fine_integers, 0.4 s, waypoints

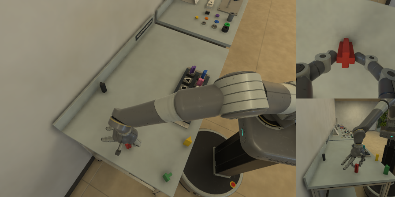R 660 175 81, -1 0 -100, 99 -13 -1, 31, tips 0 -28 176, 30 122 160, 0 26 178, -30 124 157. Base. Camera 537 410 927, 7 -52 -85, -98 -19 3
66011,17489,8129,-23586,-20682,51,3077,0,-2789,17584,3034,12154,15984,0,2618,17813,-3034,12424,15728,0,0,0

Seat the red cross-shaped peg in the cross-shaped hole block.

66009,17485,8128,-23585,-20684,53,1352,0,-1513,17092,3034,11395,16535,0,500,17010,-3034,11543,16395,-4,0,-2
